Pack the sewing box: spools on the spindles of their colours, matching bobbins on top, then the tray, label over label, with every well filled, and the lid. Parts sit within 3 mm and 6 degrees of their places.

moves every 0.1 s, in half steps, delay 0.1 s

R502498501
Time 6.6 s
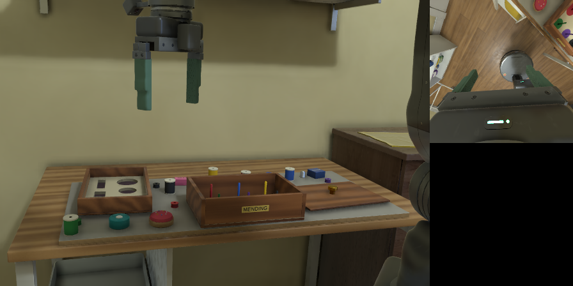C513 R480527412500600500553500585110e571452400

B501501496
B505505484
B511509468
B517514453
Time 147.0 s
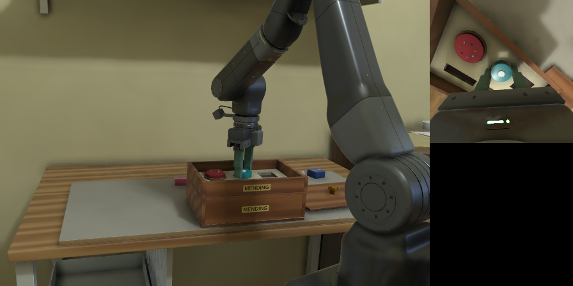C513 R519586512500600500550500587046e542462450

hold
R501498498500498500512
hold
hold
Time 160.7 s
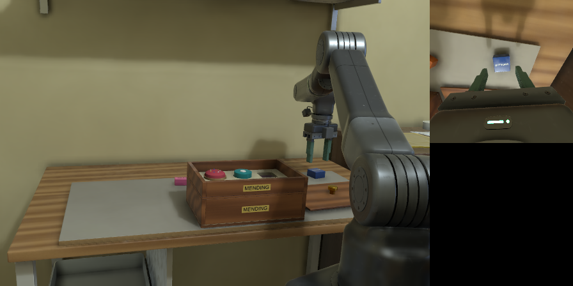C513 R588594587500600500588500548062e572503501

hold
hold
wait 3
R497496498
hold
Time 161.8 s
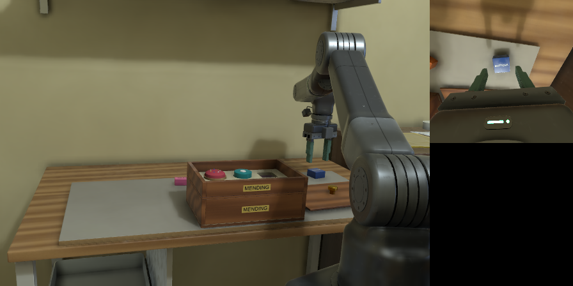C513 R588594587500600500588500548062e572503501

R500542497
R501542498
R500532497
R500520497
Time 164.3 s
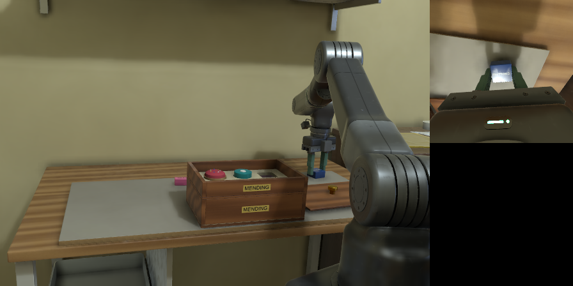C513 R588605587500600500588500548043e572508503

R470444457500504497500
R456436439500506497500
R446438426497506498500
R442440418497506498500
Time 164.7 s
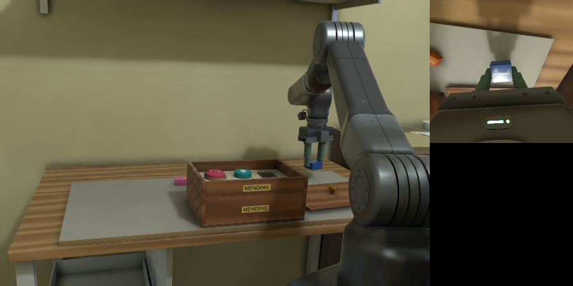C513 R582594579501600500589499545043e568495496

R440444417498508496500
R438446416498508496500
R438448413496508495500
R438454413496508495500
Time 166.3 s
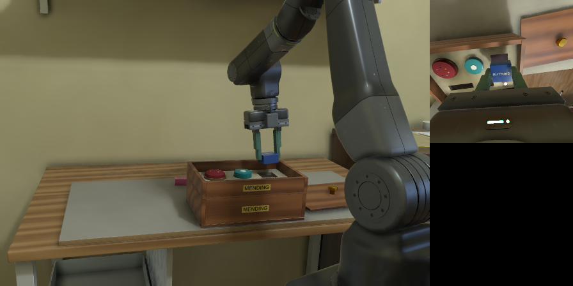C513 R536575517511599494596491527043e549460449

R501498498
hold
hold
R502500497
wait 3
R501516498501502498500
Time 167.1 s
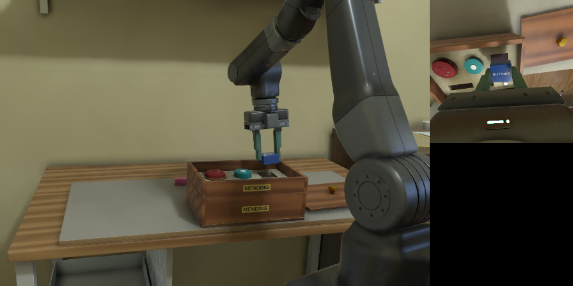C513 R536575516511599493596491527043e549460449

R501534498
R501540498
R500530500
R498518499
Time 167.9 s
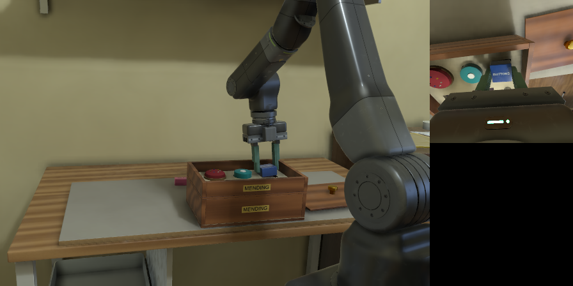C513 R535584517510599495596491526043e547463454

R502510497510500517500
R502506497508500513500
hold
hold
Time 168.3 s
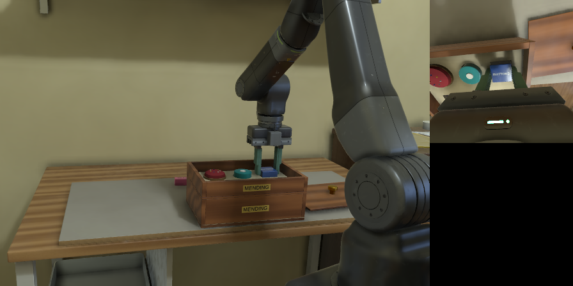C513 R536586517500600500597500526043e550462452

hold
R501498498500500500511
hold
hold
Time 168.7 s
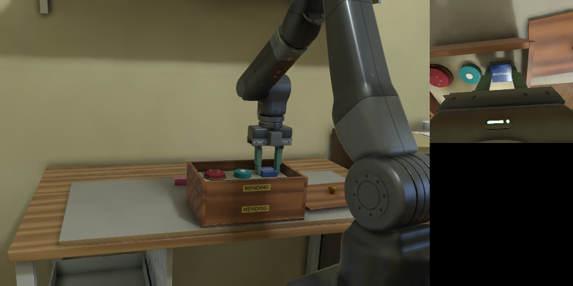C513 R536586517500600500597500526046e550462452

hold
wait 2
R500488497
R500476500500502500504
R502462511500504500500
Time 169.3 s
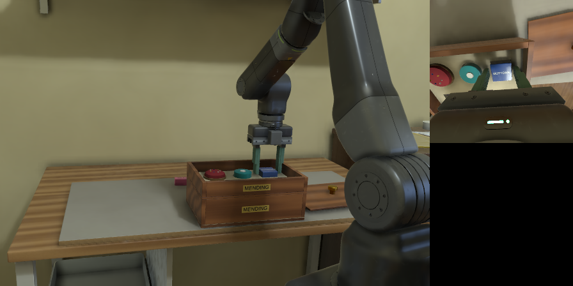C513 R536584517500600500597500526054e550461452

R502456527500508500500
R504460548500516500500
R506468568500524500500
R508490586500530500500
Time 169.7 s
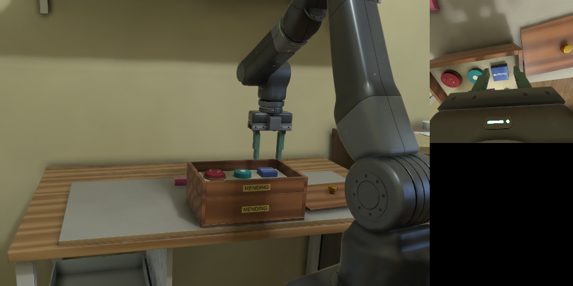C513 R536576524500600500599500517056e551461451

R507510596500532500500
R508530599500532500500
R507542596500532500500
R508552592502532501500
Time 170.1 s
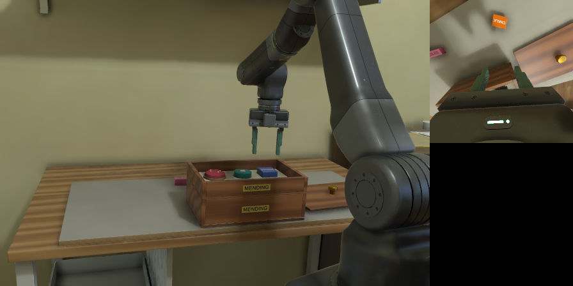C513 R538579545500600499600500494058e550469465

R506554588503530500500
R505548576503526500500
R503542562502522501500
R505528544502516501500
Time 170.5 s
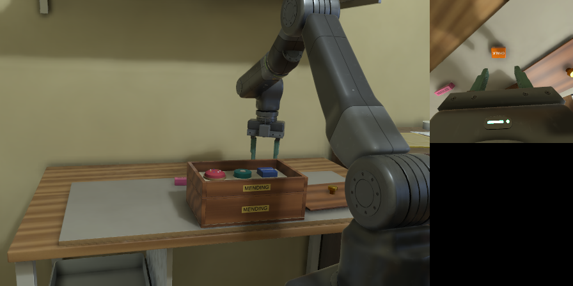C513 R539590563500600500596500473058e548483482

R502518527500510500500
R500506510
hold
hold
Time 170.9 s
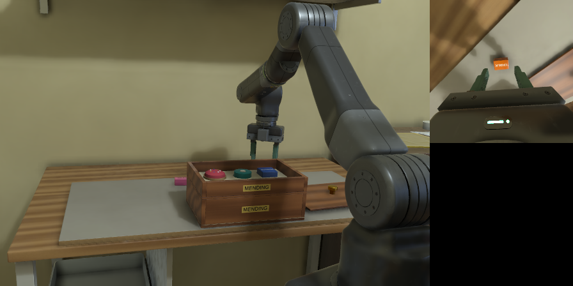C513 R540594568500600499594500467058e547490488

hold
R500514497
R498530499
R498540499
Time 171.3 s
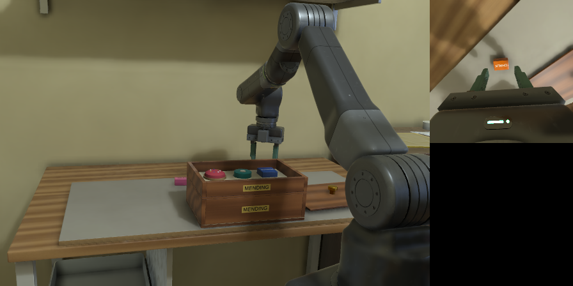C513 R540596568500600500594500467058e547490488

R500540497
R500532497
R500522497503500500476
R500510497
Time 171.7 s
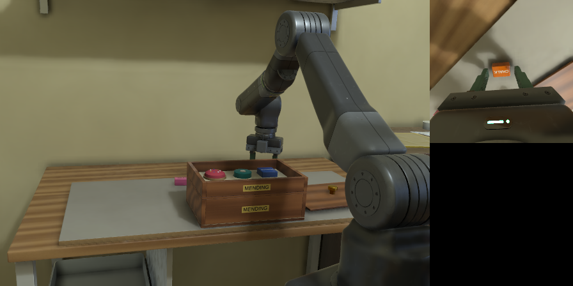C513 R539604568500600500594500467058e546494491

R501502498500500500500
hold
hold
hold
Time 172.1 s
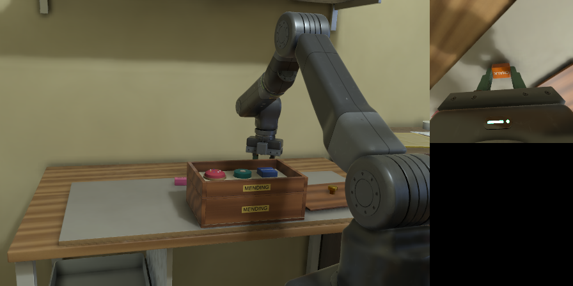C513 R540605568500600500594500467039e546494491

R498500499500500500494
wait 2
R499490494500498500490
R498478489
R497458478501496498500
R495442466500492497500
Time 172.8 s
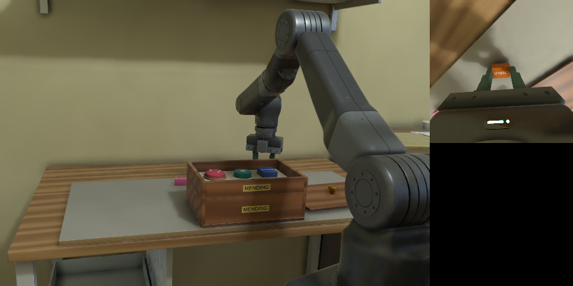C513 R539602567500600500595500468039e546493490

R493424452497490498500
R492418441497488498500
R491418433497484498500
R490424427498482496500
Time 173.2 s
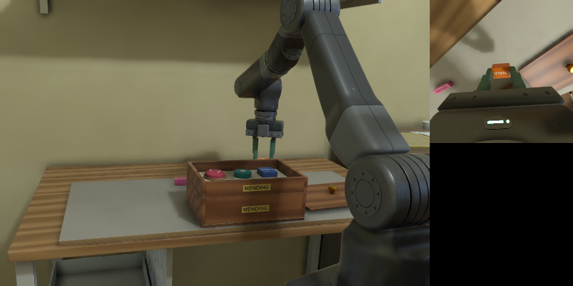C513 R538586557502600499597498476039e547482480

R489438419496480495500
R488452410495480496500
R487472402494478495500
R486484396494476495500
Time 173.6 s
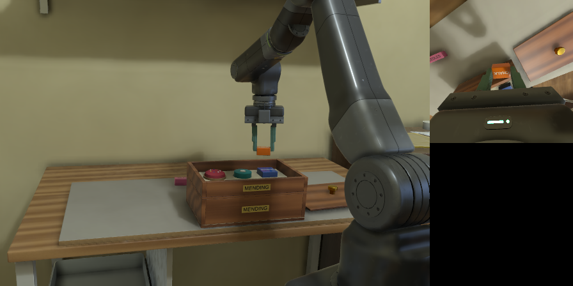C513 R535575539505600497599495491039e548469465

R485494394494474495500
R485498391492474497500
R485502391492474497500
R485504394492476497500
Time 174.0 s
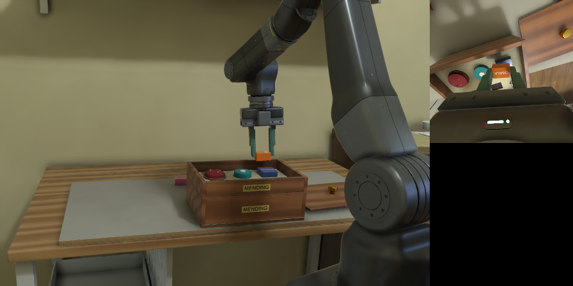C513 R532574517509599494599492510039e548461451

R487504408494478498500
R491502423494482498500
R494500445497488498500
R495500464498492499500
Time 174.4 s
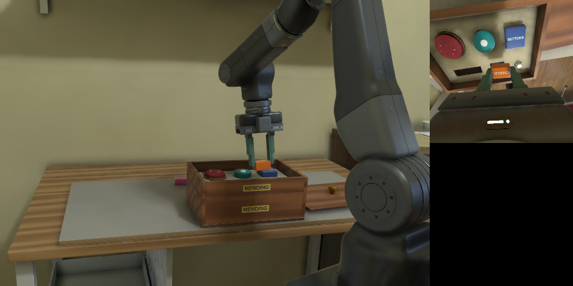C513 R529575498512599492596490525039e549457439

R498500483
hold
hold
hold
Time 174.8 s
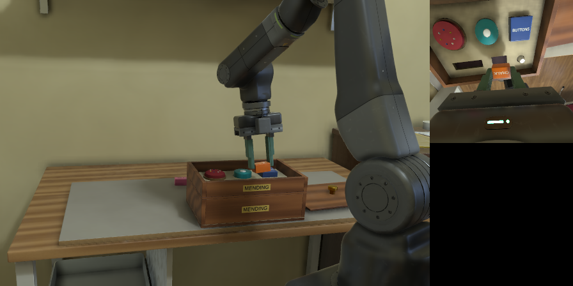C513 R529575495513599491596490528039e549456437

R501500498
R501510498
R500526500500502500500
R500536500
R500536500
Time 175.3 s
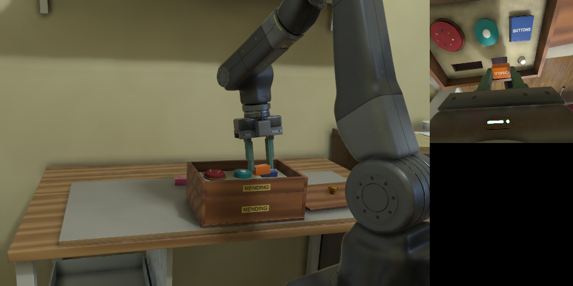C513 R529577495513599491596490527039e548457438

R500524500
R497512500
R497506500500500503500
R498506499505500506500
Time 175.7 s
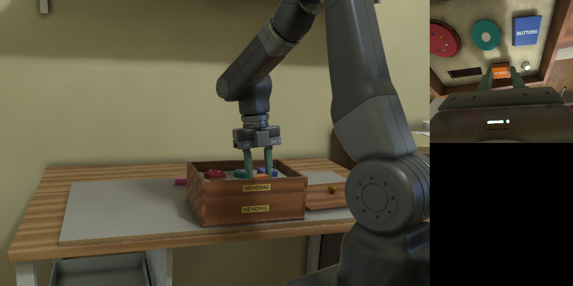C513 R528583496513599491596490527039e546458442

R501508498510500513500
R502510497514500518500
R504508498512500517500
R504504498
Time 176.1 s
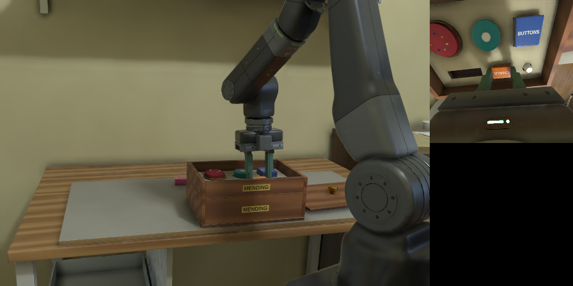C513 R528585496504600497596496526039e548457440

hold
hold
R501500498500500500511
hold
hold
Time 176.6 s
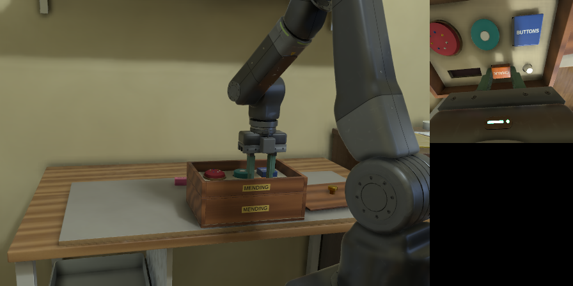C513 R528585496501600500596499526039e549456439

hold
hold
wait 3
R500500500
hold
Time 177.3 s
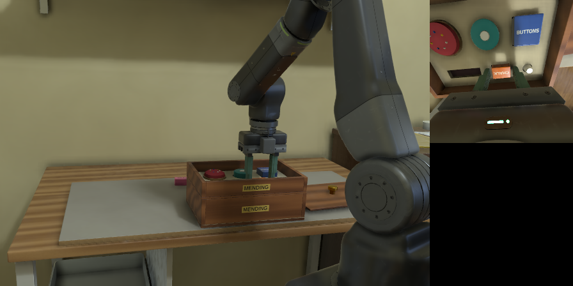C513 R528586496501600500596499526050e549457439

hold
hold
R501488498
R500476500
R492462507
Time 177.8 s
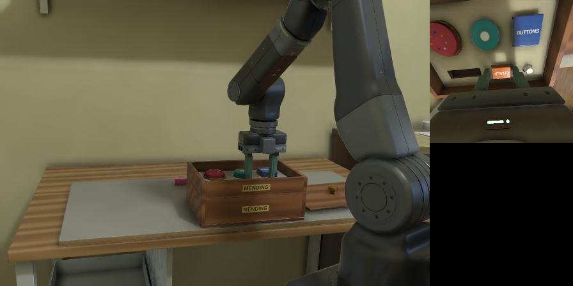C513 R528585496501600500596499526050e549456439

R484454518499502502540
R469452534499502502540
R457460550500504500540
R440474565500504500540
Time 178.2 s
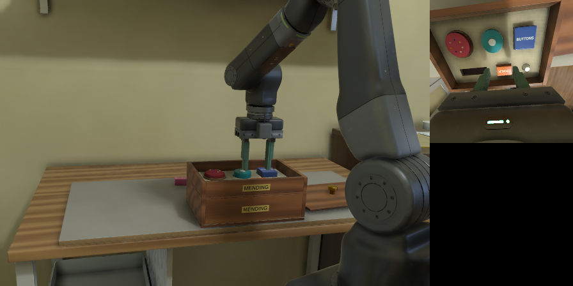C513 R525576500500600500597500526050e551455436

R432486576500504500540
R427496583500506500520
R427504583502506501500
R430514580502504501500
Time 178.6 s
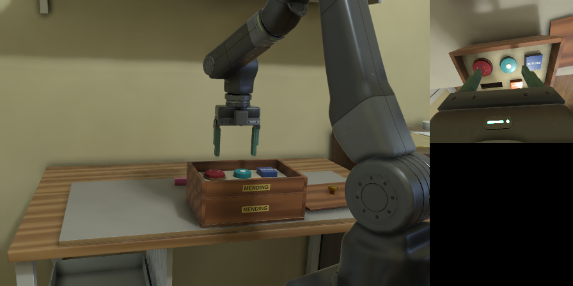C513 R511572516500600500598500522091e543461446

R431524578502504501500
R433536575502504501500
R436548572500506500500
R437554570
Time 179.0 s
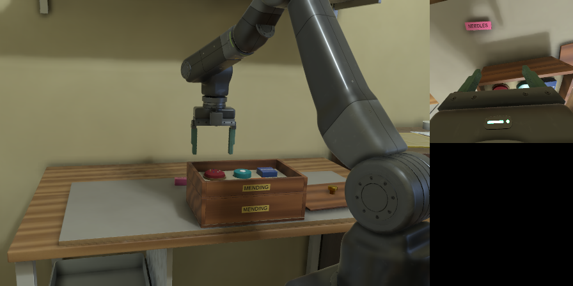C513 R496578533500600500598500519093e531473460

R441556568502504501500
R448550559502504501500
R458542549502504501500
R470530533
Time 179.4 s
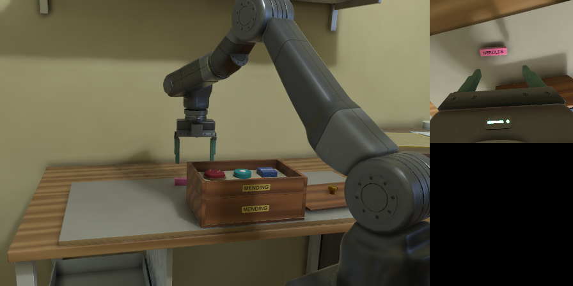C513 R483589547501600499599500515093e521489473

R483518520
R493506510
hold
hold
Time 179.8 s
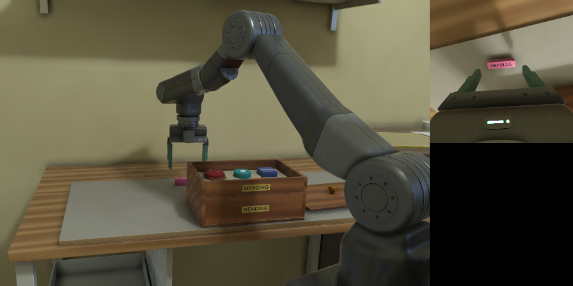C513 R479594553500600500599500514093e517496477

hold
hold
R501514498
R501530498
R501540498
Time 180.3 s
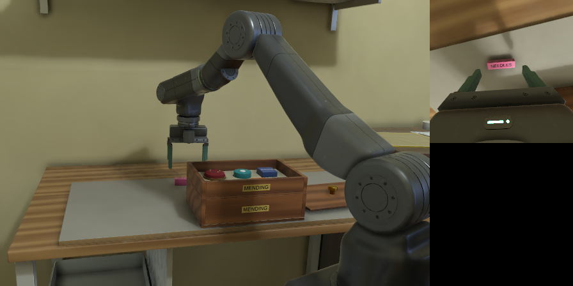C513 R479595553500600500599500514093e517497478

R501540498
R501532498
R501522498500500500476
R501508498
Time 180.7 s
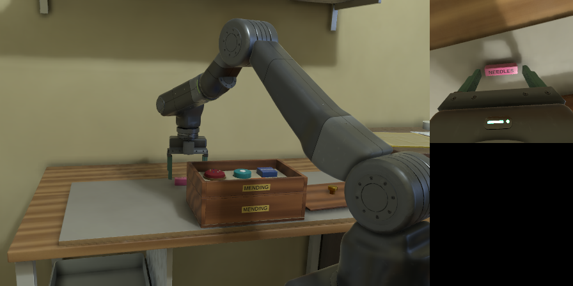C513 R479604553500600500599500514093e515500479

R501504498
hold
hold
hold
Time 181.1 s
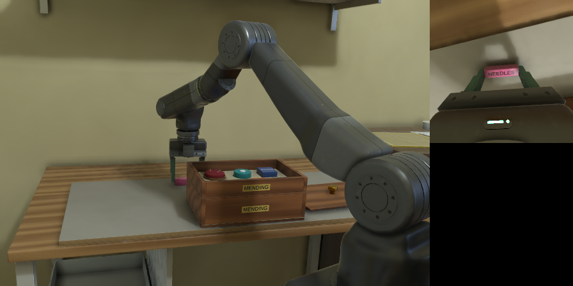C513 R479605553500600500599500515074e515501480

R501500498500500500494
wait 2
R501488496500500500490
R504474491
R511454478
R517436465498498499500
R522420451497496498500
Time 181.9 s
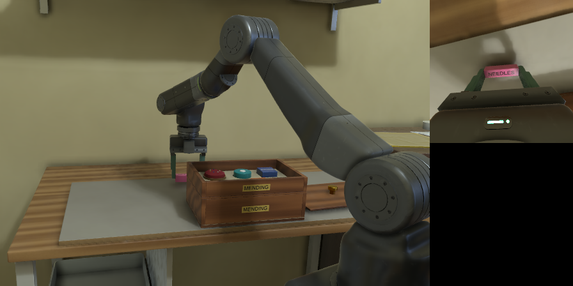C513 R480600551500600500599500514074e517497478

R528412441497496498500
R534416433495496496500
R537426425495496496500
R540444417494496495500
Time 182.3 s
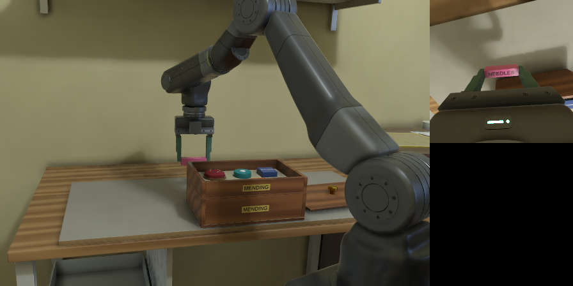C513 R485583539502600498598499517074e523482467

R543460410494496495500
R548478401494494495500
R550492395494494495500
R551500393494494495500
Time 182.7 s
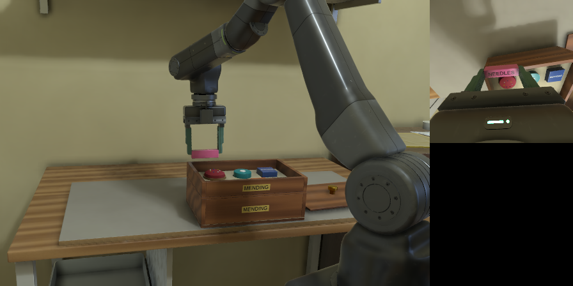C513 R494574520505600494598496521074e531469454

R549502396492494497500
R544502408492494497500
R539502422495496496500
R527502445497496498500
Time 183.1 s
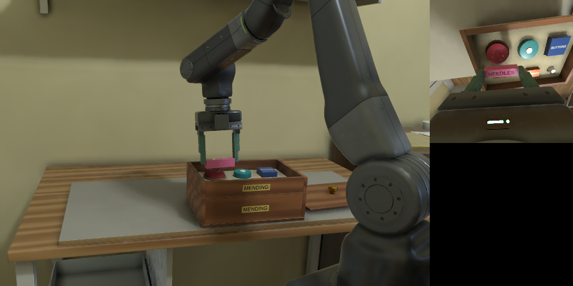C513 R504575499508599490597495525074e538461442

R518502463
R509500482
R502498494498500499500
hold
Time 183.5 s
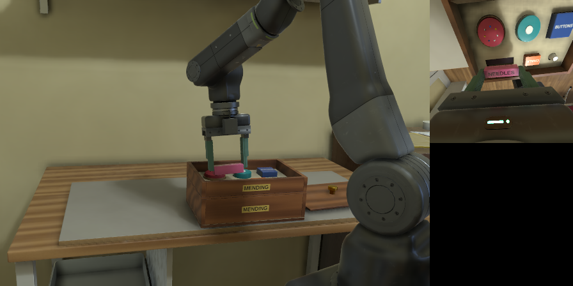C513 R508575490509599489596494527074e541458437

hold
R503518500
R503536500
R500540500
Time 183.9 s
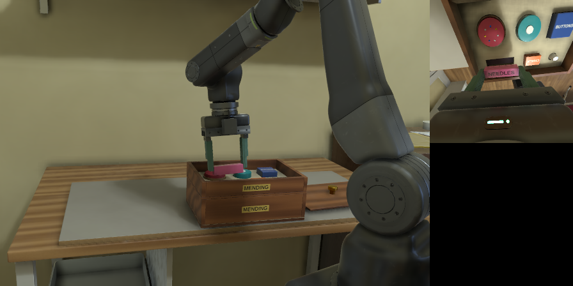C513 R508576490510599488596494527074e540459438

R500530500
R497516500
R496506502502500501500
R497504500505500504500
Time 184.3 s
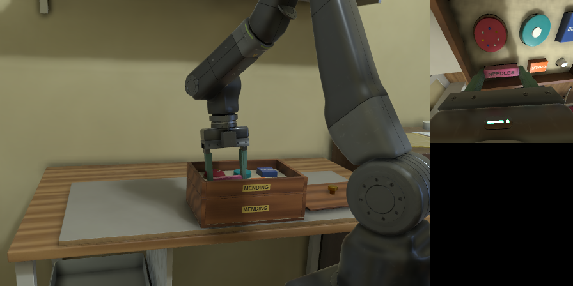C513 R507583490510599488596494527074e537461441

R500508500510500507500
R501512498516500512500
R503512500518500516500
R503506500513500512500
